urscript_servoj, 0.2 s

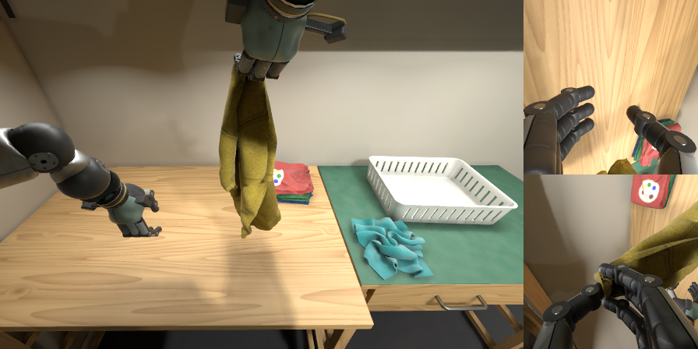R joints 152 21 -100 104 -63 7 -7, 558 35 552, 77 30 -56, -58 -3 -81, 0, tips 0 -10 144, 23 -5 144, 0 8 148, -23 -6 144. L joints 112 67 -105 120 -72 -8 -38, 548 315 172, 42 -7 -90, 91 1 42, 39, tips 0 29 145, 23 -28 147, 0 -28 147, -23 -28 147. Torso joints 661. Base. Head 2 36. Camera 142 5 623, 81 3 -59, 4 -100 0
servoj([2.6492, 0.3588, -1.7536, 1.8149, -1.1068, 0.1200, -0.1204]) # right
rq_move(254) # right
set_thumb([0.000, -0.010, 0.144]) # right
set_index([0.023, -0.005, 0.144]) # right
set_middle([0.000, 0.008, 0.148]) # right
set_ring([-0.023, -0.006, 0.144]) # right
servoj([1.9491, 1.1703, -1.8263, 2.0993, -1.2568, -0.1356, -0.6565]) # left
rq_move(175) # left
set_thumb([0.000, 0.029, 0.145]) # left
set_index([0.023, -0.028, 0.147]) # left
set_middle([0.000, -0.028, 0.147]) # left
set_ring([-0.023, -0.028, 0.147]) # left
set_torso([0.661])
set_base([0.000, 0.000, 0.0000])
set_head([0.0359, 0.6287])

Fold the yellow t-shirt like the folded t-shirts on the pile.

rq_move(255) # right
set_thumb([0.000, 0.001, 0.138]) # right
set_middle([0.000, -0.006, 0.143]) # right
rq_move(174) # left
set_middle([0.000, -0.027, 0.147]) # left
set_base([0.000, 0.000, 0.0003])
set_head([0.0365, 0.6305])
